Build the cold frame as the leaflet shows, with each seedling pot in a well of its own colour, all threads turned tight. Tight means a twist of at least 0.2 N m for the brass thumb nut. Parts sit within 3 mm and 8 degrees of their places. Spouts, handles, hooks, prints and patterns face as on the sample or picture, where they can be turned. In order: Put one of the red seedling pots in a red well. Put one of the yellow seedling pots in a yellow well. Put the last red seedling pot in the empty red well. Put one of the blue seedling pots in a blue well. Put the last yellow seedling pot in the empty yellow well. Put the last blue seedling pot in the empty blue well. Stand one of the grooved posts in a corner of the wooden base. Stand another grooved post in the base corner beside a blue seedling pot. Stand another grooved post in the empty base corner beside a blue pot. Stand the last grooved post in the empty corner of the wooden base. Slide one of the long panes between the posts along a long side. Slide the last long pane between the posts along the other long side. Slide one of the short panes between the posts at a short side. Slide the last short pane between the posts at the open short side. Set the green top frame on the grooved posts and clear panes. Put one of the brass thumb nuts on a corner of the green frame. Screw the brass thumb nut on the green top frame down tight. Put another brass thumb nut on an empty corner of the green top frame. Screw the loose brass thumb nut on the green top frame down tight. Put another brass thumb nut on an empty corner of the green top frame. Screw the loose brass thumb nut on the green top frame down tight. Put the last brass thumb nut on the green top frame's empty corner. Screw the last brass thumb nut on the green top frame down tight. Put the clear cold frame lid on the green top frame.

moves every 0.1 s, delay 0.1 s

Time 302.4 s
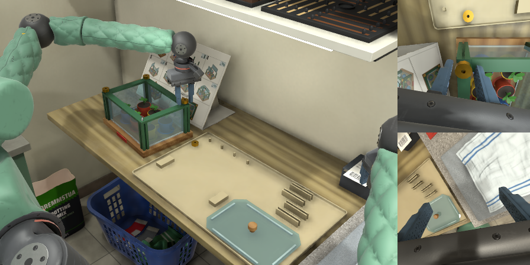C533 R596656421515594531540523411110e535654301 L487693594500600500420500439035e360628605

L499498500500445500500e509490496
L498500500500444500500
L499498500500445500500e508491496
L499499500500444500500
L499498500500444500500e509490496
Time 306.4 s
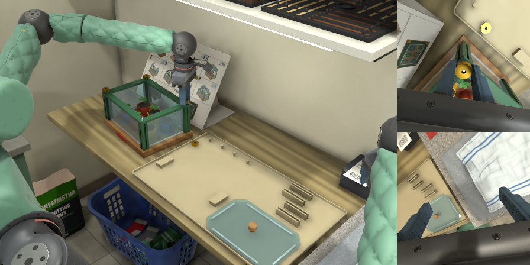C533 R596656421515594531540523411110e535654300 L487693594500600500445500417026e360627604

L498499500500555500500e506512503
L498499500500555500500e507510502
L498499500500556500500
L498499500499555500500e507510502
L499499500499556500500
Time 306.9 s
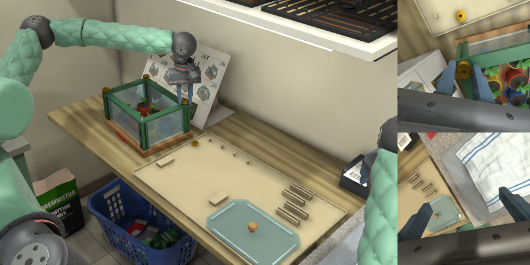C533 R596656421515594531540523411110e535654301 L487693594500600500400500501026e360632606

L499499500500556500500e507509502
L499499500500555499500
L499499500500556499500e505509502
L499499500500555499500
L499499500500556499500e506508501
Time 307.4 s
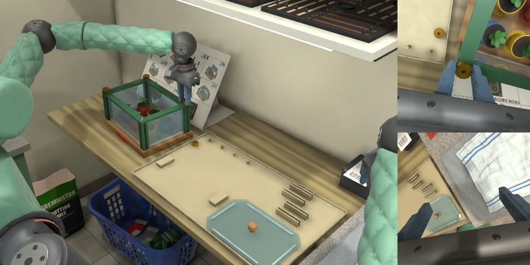C533 R596656421515594531540523411110e535654301 L487693594500600500447500585026e360636607

L499499500499543500500
L499499500499521500500
hold
L499499500500500499500
hold
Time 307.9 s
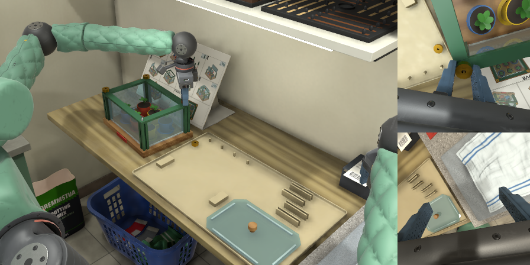C533 R596656421515594531540523411110e535654301 L487693594500600500484500599026e360637607

L499499500500499499510
L499499500500499499509
hold
L498499500500500500500
hold
L498498500500486500500
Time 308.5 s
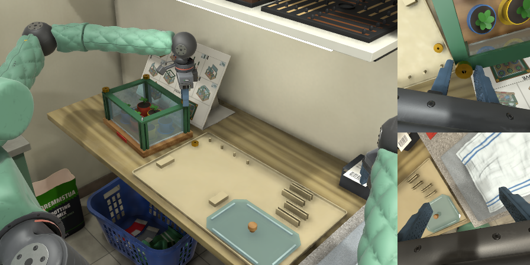C533 R596656421515594531540523411110e535655301 L487693594500600500484500599035e360637607

L499498500500464500500e506497499
L499499500500449500500e506493498
L499499500500446500500
L498499500500444500500e506494498
L498499501500445500500
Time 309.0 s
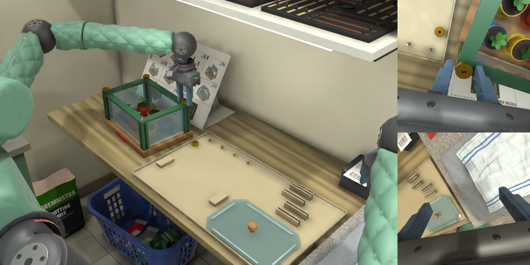C533 R596656421515594531540523411110e535654301 L487693594500600500416500554035e360634607

L498498500500445500500e507491497
L499499500500445500500
L499498500500445500500e507492497
L499499500500444500500
L498498500500444500500e507492497
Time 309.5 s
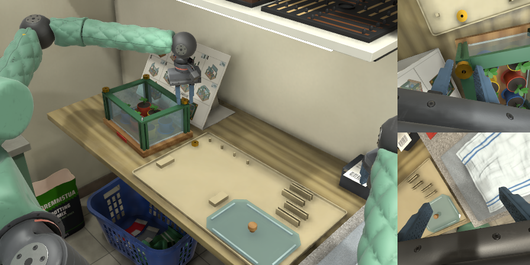C533 R596656421515594531540523411110e535654301 L487693594500600500409500458035e360630605

L498499500500445500500
L499498500500445500500e508492497
L499499500500444500500
L498499500500444500500e508490496
L498499500500445500500
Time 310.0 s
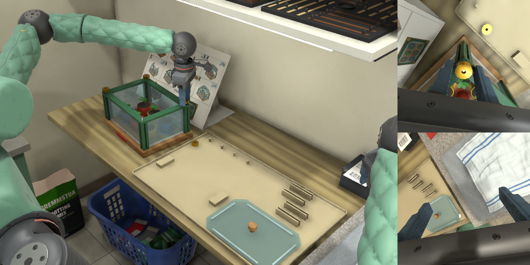C533 R596656421515594531540523411110e535654300 L487693594500600500497500400035e360625604

L499498500500444500500e508491496
L498499500500444500500e510489495
L498498500500446500500
L499499500500445500500e509490495
L499499501500444500500
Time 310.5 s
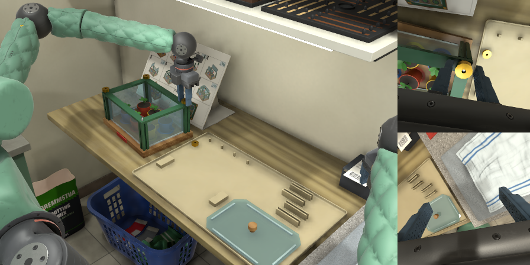C533 R596656421515594531540523411110e535654301 L487693594500600500577500436035e361618601

L498498500500444500500e509489495
L498498500500444500500e509487494
L498498500500445500500
L498499500500445500500e510488493
L499499500500444500500
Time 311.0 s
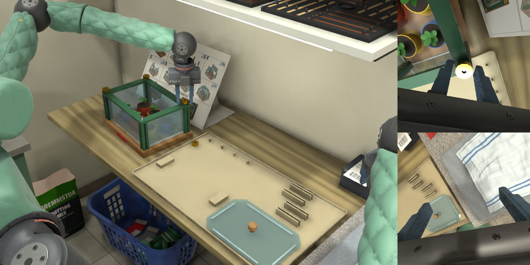C533 R596656421515594531540523411110e535654301 L487693594500600500592500540035e362611598

L499498500500458500500e510490494
L499499501500480499500
L498499500
hold
L498498500500500500465
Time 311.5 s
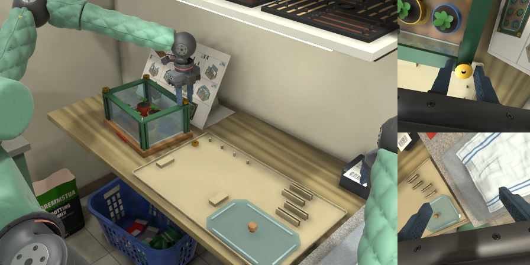C533 R596656421515594531540523411110e535654301 L487693594500600500577500564035e362608597

hold
L499499500
hold
L499499500500501500500
L499499500500515500500
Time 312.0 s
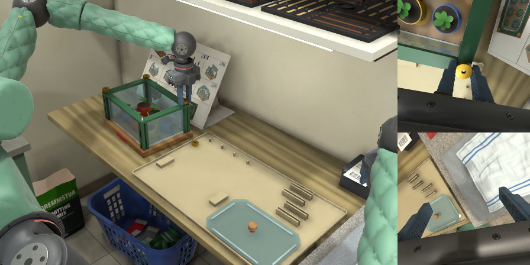C533 R596656421515594531540523411110e535654301 L487693594500600500579500562024e362608597

L499499500500536500500e506512505
L499499500500550500500
L499499500500554500500e505516507
L499499500500555500500
L499499500500556499500e505515506
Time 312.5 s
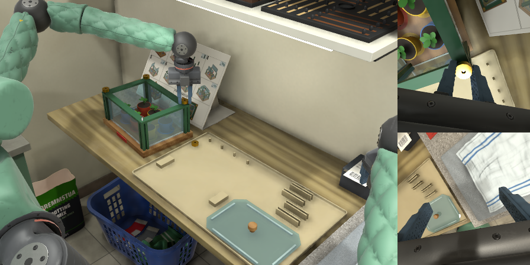C533 R596656421515594531540523411110e535654301 L487693594500600500599500486024e362615600

L498499500500555499500
L498499500500556500500e505515505
L498499500499555500500
L498499500499555500500e507513504
L498499500500556500500
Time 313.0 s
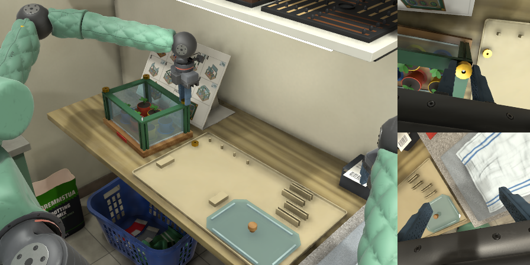C533 R596656421515594531540523411110e535654300 L487693594500600500542500409024e361621603

L498499500500557499500e506513504
L498499500500555499500
L498499500500556500500e507512503
L498499500500556500500
L498499500500555500500e507511503
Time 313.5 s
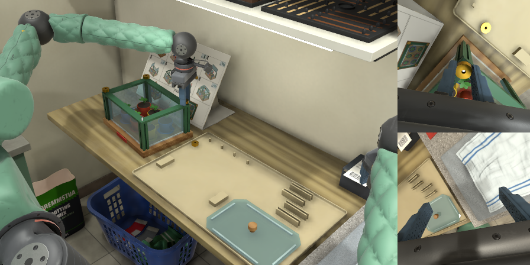C533 R596656421515594531540523411110e535654301 L487693594500600500445500417024e360627605

L498499501500556500500
L498499501500555500500e507510502
L498499501500556500500
L498499501500556500500e507509502
L498499501500556500500
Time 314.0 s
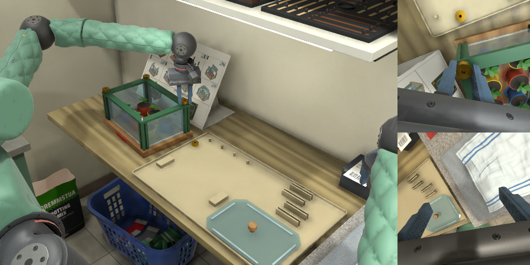C533 R596656421515594531540523411110e535654301 L487693594500600500400500503024e360632606

L499499501500555500500e507510502
L499499501500554500500e508509501
L499499501500555500500
L499499501500555500500e508507501
L499499501500555500500
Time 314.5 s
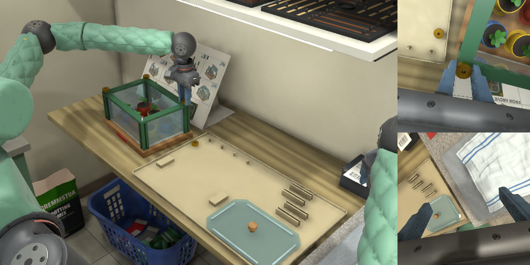C533 R596656421515594531540523411110e535654301 L487693594500600500448500586024e360636607

L499499501500542500500
L499499500500519500500
L499499500500505500500
hold
L499499500500500500511
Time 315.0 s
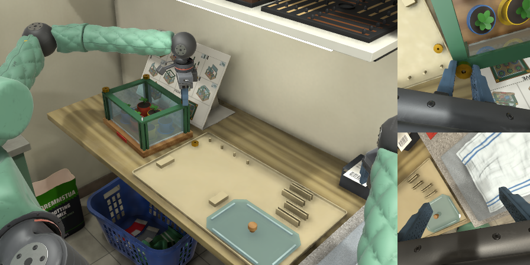C533 R596656421515594531540523411110e535654301 L487693594500600500484500599024e360638607

hold
hold
hold
hold
L498499500500486500500e506498499
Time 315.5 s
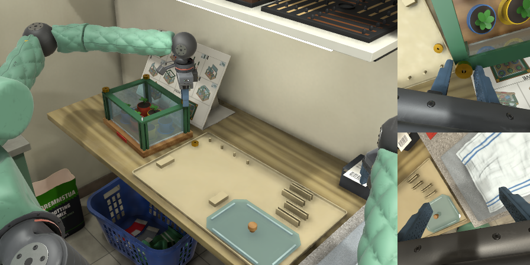C533 R596656421515594531540523411110e535654301 L487693594500600500484500599035e360638607

L498499500500464500500
L498498500500450500500e506493498
L499498500500445500500
L499498500500444500500e507491497
L498500500500444500500
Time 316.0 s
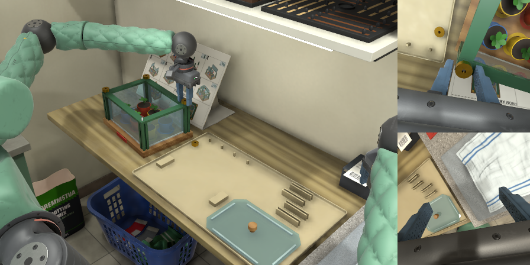C533 R596656421515594531540523411110e535654300 L487693594500600500417500555035e360634607

L498498501500444500500e505494498
L498498500500444500500
L499499500500445500500e508492497
L499499500500444500500
L499498500500445500500e508492497
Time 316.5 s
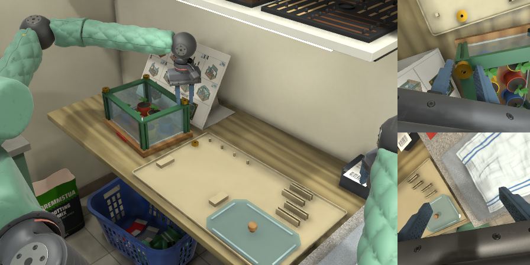C533 R596656421515594531540523411110e535654301 L487693594500600500409500458035e360630605

L499499500500445500500
L498499500500444500500e509490496
L498499500500445500500
L498498500500445500500e508491496
L499498500500444500500
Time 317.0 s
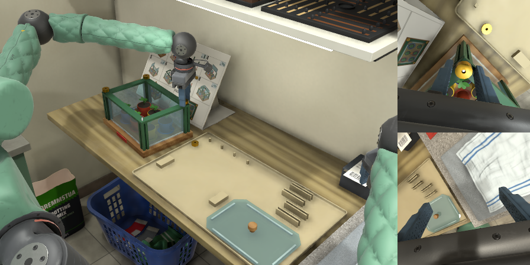C533 R596656421515594531540523411110e535654301 L487693594500600500486500401035e360625604

L499498500500444500500e509490496
L498499500500444500500
L498499500500444500500e508488495
L498500500500444500500
L499498500500446500500e509490495
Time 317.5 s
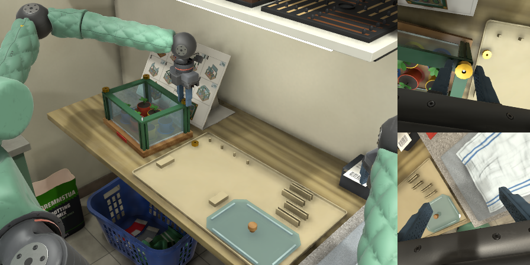C533 R596656421515594531540523411110e535654301 L487693594500600500577500436035e361619602

L499498500500446500500
L499498500500444500500e509488494
L498499501500445500500
L498499500500445500500e509487493
L499498500500445500500
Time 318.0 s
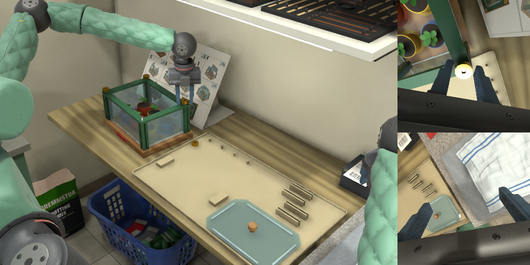C533 R596656421515594531540523411110e535654301 L487693594500600500595500531035e362612599

L499498500500459500500e510489494
L498499501500480500500
L498499500
hold
L498499500500500499465
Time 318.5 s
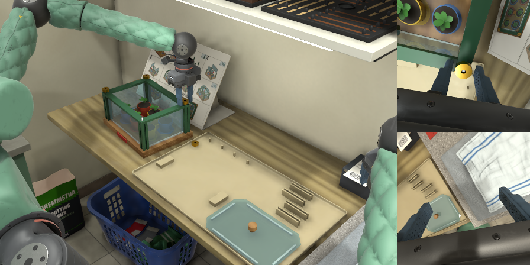C533 R596656421515594531540523411110e535654301 L487693594500600500577501563035e363608597

hold
hold
L499498500
hold
L499498500500514500500
L499498500500535500500e507513505
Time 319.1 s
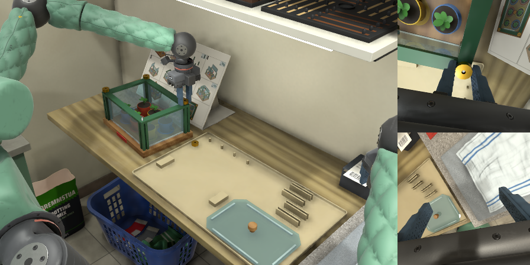C533 R596656421515594531540523411110e535654301 L487693594500600500578500562025e362609597

L499498500500550500500
L499498500500555500500e506517507
L499498500500554500500
L499498500500554500500e506514505
L498498500500555500500
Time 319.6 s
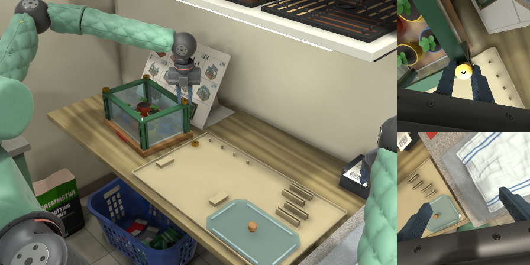C533 R596656421515594531540523411110e535654300 L487693594500600500597500477025e361617601

L498498500500555500500e506514505
L498498500499555500500
L498498500499554500500e507512504
L498498500500555500500
L498498500500555499500e506512503
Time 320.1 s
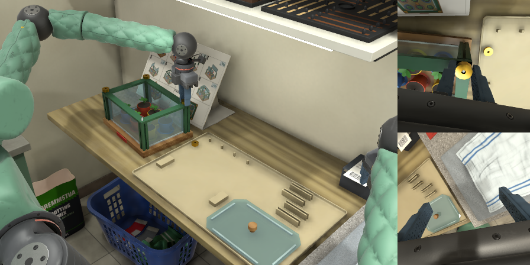C533 R596656421515594531540523411110e535654300 L487693594500600500533500406025e361623603

L498498500500554499500
L498498500500554500500e507511503
L498498500500555500500
L498498500500555500500e506511503
L498498501500555500500e507510502
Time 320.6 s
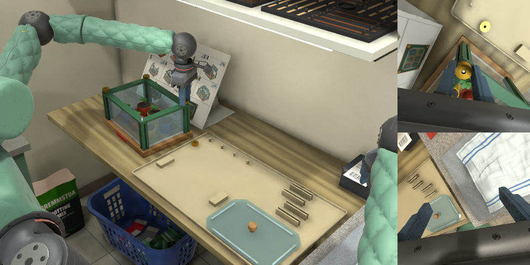C533 R596656421515594531540523411110e535654300 L487693594500600500439500421025e360629605

L498498501500554500500
L498498501500555500500e508510502
L498498501500555500500
L499498501500556500500e507509502
L499498501500554500500
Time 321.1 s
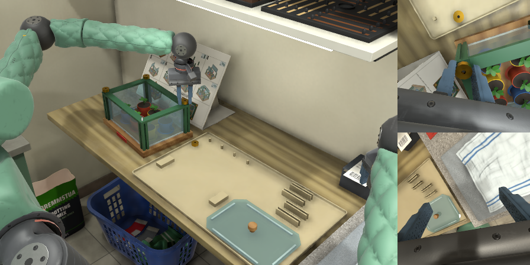C533 R596656421515594531540523411110e535654301 L487693594500600500400500507025e360633606

L499498501500551500500e507507501
L499498501500544499500
L499498501500541499500e506506501
L499498501500540499500
L499498501500539499500e506507501
